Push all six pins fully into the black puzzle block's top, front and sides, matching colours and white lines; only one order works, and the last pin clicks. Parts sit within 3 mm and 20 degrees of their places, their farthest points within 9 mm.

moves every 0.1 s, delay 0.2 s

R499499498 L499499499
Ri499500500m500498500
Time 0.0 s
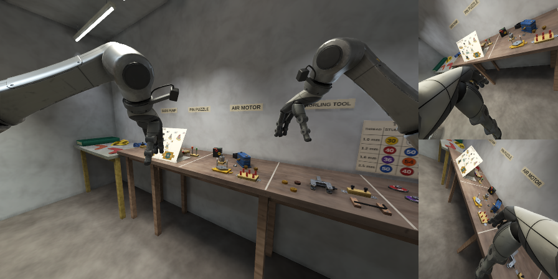C509 R569515369500600500482500598104t509490633i525612635m507613635r489613631e621526309 L460527354500600500518500402104t509510633i525388635m506387635r489387631e393512293 E490509

Ri497500500m499479498r500489501
Ri494500500m498453484r499455493 L499500498
Ri493500499m500441458r499437468
Rm501458454r500446443
Rm502482466r501475449
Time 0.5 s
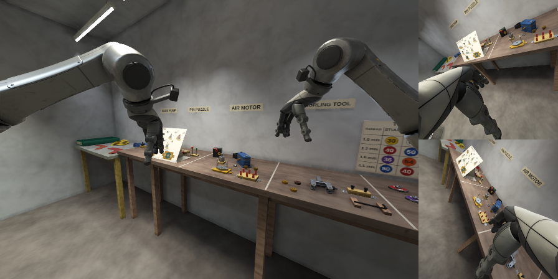C509 R569515369500600500482500598083t509490633i519612635m505565618r488569623e621526309 L460527354500600500518500402104t509510633i525388635m506387635r489387631e393512293 E490509

Rm501496486r501494476
Rm500498493r501499493
Rm500500495r501500497
hold
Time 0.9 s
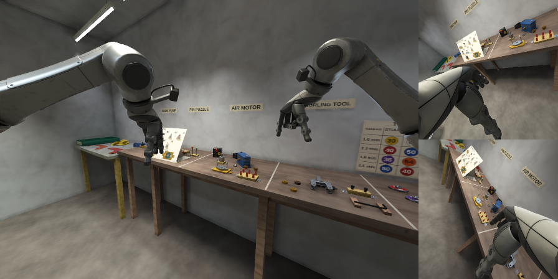C509 R569515369500600500482500598074t509490633i517612634m507547584r489543575e621526309 L460527354500600500518500402104t509510633i525388635m506387635r489387631e393512293 E490509

Rr500501498
hold
Lm500501500
Li498500500m499513501r500507501
Li495500500m499546486r499535497
Li493500500m499557464r500565471
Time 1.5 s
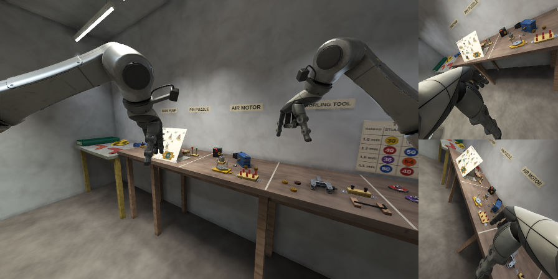C509 R569515369500600500482500598074t509490633i517612634m507547580r489544571e621526309 L460527354500600500518500402104t509510633i525388635m506388635r489387631e393512293 E490509

Li494500500m501548451r500558448
Li496500500m501522463r503531446
Lm501506483r501507467
Lm501502493
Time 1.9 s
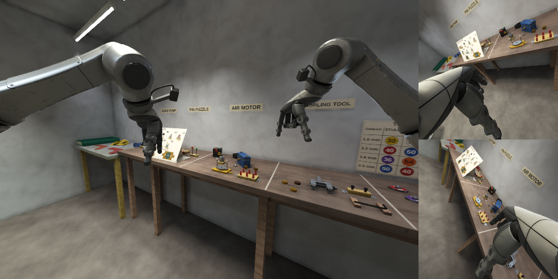C509 R569515369500600500482500598074t509490633i517612634m507547580r489544571e621526309 L460527354500600500518500402074t509510633i517388634m506452589r489456584e393512293 E490509

Lm500500495
Lr500500499
hold
Lm500500499
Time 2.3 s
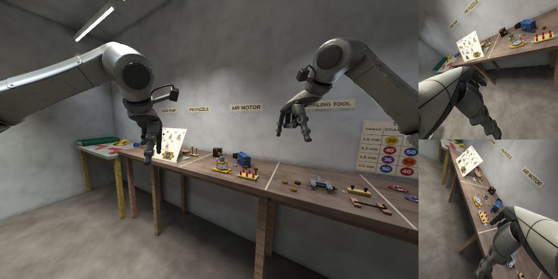C509 R569515369500600500482500598074t509490633i517612634m507547580r489544571e621526309 L460527354500600500518500402073t509510633i516390635m507453582r489457572e393512293 E490509

hold
R496498499t501505501i500491502 L498497500t501495501i500503501
R491499498t501509501i499488502 L494492502t502491501i500507501e500495497
R483499496t502511500i500486501e495493501 L489484504t502489500i500510500e500489492
R473499493t502510500i500488500e493487499 L483476507t502490500i500510500e501487491
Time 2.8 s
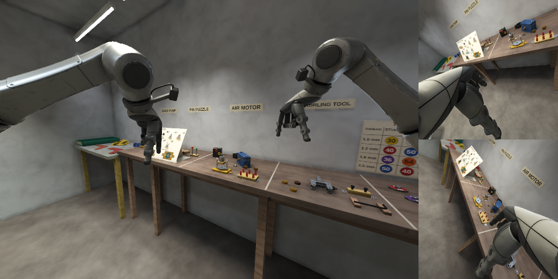C509 R567515369500600500482500598062t510497634i516602636m507547580r489544571e620526309 L458526355500600500518500402063t510503634i516395636m507453580r489457571e393511292 E490509

R468498492t502509500i500490500e491484499 L479470509t502490500i500509499
R466498493t502510500i500490500e489485501 L477467511t502490500i500509500
R471499494t502511500i500490500e488490505 L477468512t502489500i500510500
R479499496t502511500i500489500 L479469511t502489500i500511500
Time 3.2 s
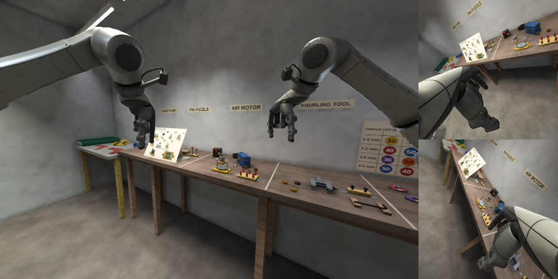C509 R556514367500600500482500598046t511507634i516591636m507547580r489544571e617519309 L451514359500600499518499402047t512492634i517406635m507453580r489457571e394506289 E490509

R488499497t502510500i500489500 L482474509t502490500i500511500
Rt502509500i500489500 L488481505t502491500i500511500
Rt501508500i499494500 L493489502t501492500i500511500
Rt501507500i499494499 Lt501493500i500505500
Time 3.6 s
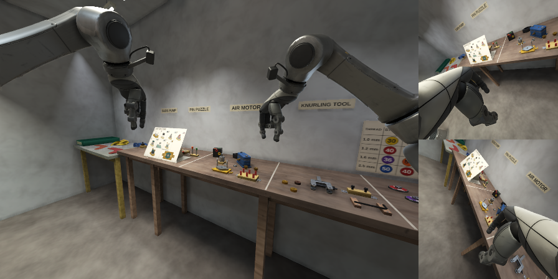C509 R550515366500600500482500598026t514520634i517577636m507547580r489544571e614517310 L444504363500600499518499402028t514480634i517419636m507453580r489457571e398502288 E490509

Rt501508500 Lt501493500i499505500
Rt500505499i501489498m500500499r500500499 Lt500499500i500505499
Rt500499500i500499500m500499500r500499500 Lt501489497i502517496m500500498r500499498
Rt500500501m500500501r500499500 Lt500500501i500502500m500499500r501500500
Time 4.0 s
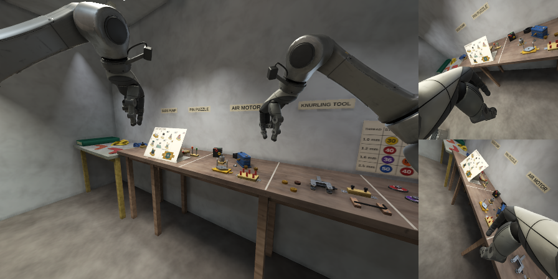C509 R550515366500600500482500598014t515529634i516570635m507547580r489544571e614518310 L443503363500600500518500402016t515472634i516427636m507453580r489457571e398502288 E490509

R499499498t500504500i500498500m500500501r501500500 Lt499500500i500499500m500500501
R499498497t501516496i502486496m500500497r500501497 L499498498t500492498i500506498m500500499r500500499
Rt500502500i500501501m500500499r500501500 Lt500499500i499497500m500500501r499500500
Ri499506501 Lt500501501
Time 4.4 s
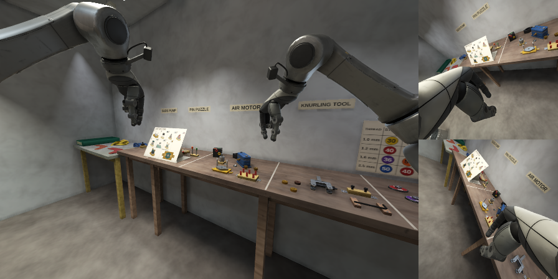C509 R550514366500600500482500598007t516533633i517565634m507547580r490543571e614517310 L443502363500600500518500402010t515469633i517433634m507453580r490457571e398502288 E490509

Rm500500502 Li499492502m500500501r500500501
hold
hold
R499496499 L499497498
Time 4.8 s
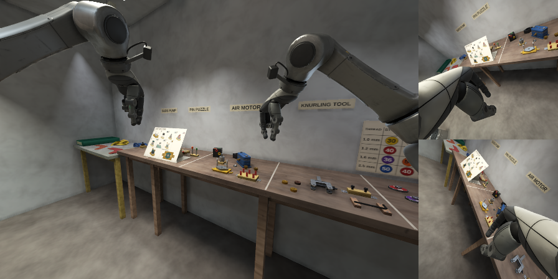C509 R550514366500600500482500598012t515531634i516570635m507547580r489544571e614517310 L443502363500600500518500402013t515470634i516429635m507453580r489456571e398502288 E490509

R499492499e499493501 L499492498e501494502
R499486498e500487501 L500486498e500487502
R499481498e500482501 L500482498e500482502
R500478498e499480501 L499478499e501480502
R500474499e497477502 L499474499e503478502
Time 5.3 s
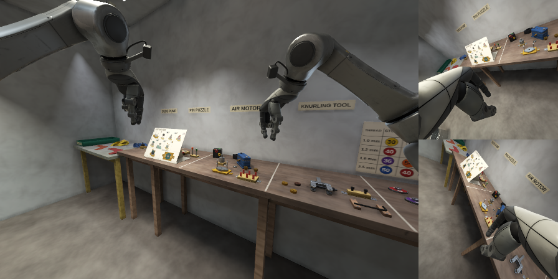C509 R550514366500600500482500598012t515530634i516571635m507547580r489544571e614516310 L443502363500600500518500402013t515470634i516429635m507453580r489456571e398500288 E490509

R499473499e497477502 L500473499e504477501
R499474498e497478502 L500475498e503478501
R499476498e498479502 L499477498e502480501
R499479499e499481501 L499479499e500481502
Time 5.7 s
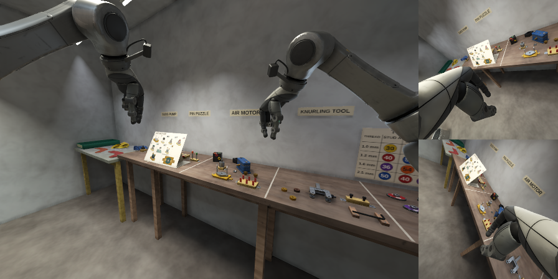C509 R550513366500600500482500598012t515530634i516571635m507547580r489544571e613515310 L443501363500600500518500402013t515470634i516429635m507453580r489456571e399499288 E490509

R499480499e500480501 L499479499e500481502
R500478499e499480501 L499478499e500480502
R500477498e499479502 L499478498e501479501
R499479498e499480502 L499479498e500480501
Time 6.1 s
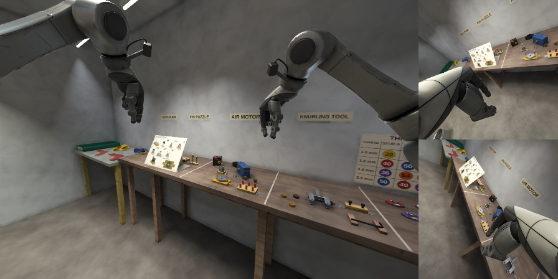C509 R550513366500600500482500598012t515530634i516571635m507547580r489544571e613515310 L443501363500600500518500402013t515470634i516429635m507453580r489456571e399500288 E490509

R499479498e499480501 L499479498e501480502
R499478499e498480502 L499478499e502481502
R499479499e499481502 L500479498e501481502
R499478498e499480502 L500478498e501480502
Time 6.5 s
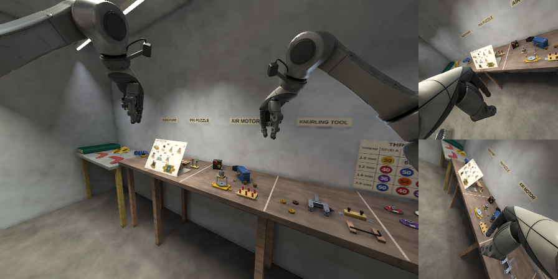C509 R550513366500600500482500598012t515530634i516571635m507547580r489544571e613515310 L443501363500600500518500402013t515470634i516429635m507453580r489456571e399500288 E490509

R500478498e499479501 L499479498e501480502
R500478498e499479501 L499478498e501480502
R499479499e499480502 L499479499e501480502
R499478499e498480502 L500478499e501480502
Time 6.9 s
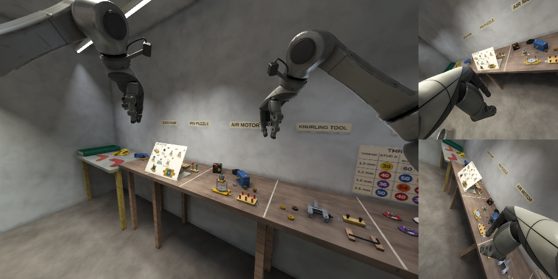C509 R550513365500600500482500598012t515530634i516571635m507547580r489544571e613516310 L443500363500600500518500402013t515470634i516429635m507453580r489456571e399501287 E490509

R499477499e498479502 L499478499e501480502
R499479498e500480501 L499480498e500481502
R499484498e502483501 L499485498e497484502
R500490498e501489501 L499490498e498489502
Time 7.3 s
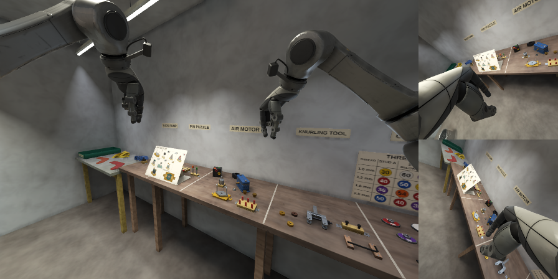C509 R550513366500600500482500598012t515530634i516571635m507547580r489544571e613515310 L443501363500600500518500402013t515470634i516429635m507453580r489456571e399500287 E490509

hold
R499498499
hold
L500498498
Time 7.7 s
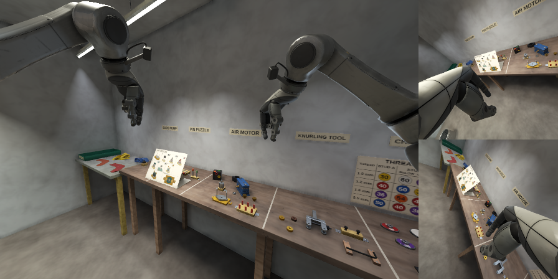C509 R550515366500600500482500598012t515530634i516571635m507547580r489544571e614517310 L443503363500600500518500402013t515470634i516429635m507453580r489456571e398502288 E490509

hold
hold
B501501500
B504502499
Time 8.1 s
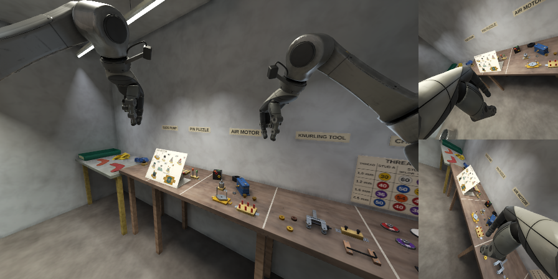C509 R550514365500600500482500598012t515530634i516571635m507547580r489544571e614517310 L443502363500600500518500402013t515470634i516429635m507453580r489456571e398501288 E490509

R499499499 B507503498
B509505497
B512506496
B515508496
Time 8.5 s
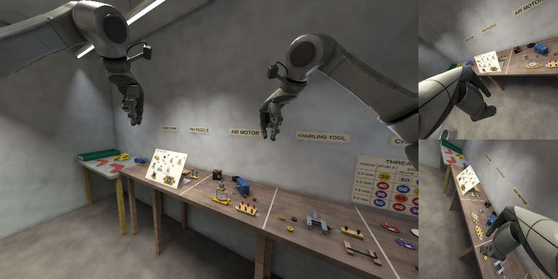C509 R550514366500600500482500598012t515530634i516571635m507547580r489544571e614517310 L443502363500600500518500402013t515470634i516429635m507453580r489456571e398502288 E490509

B518509495
B520510494
B523512493
B526513493
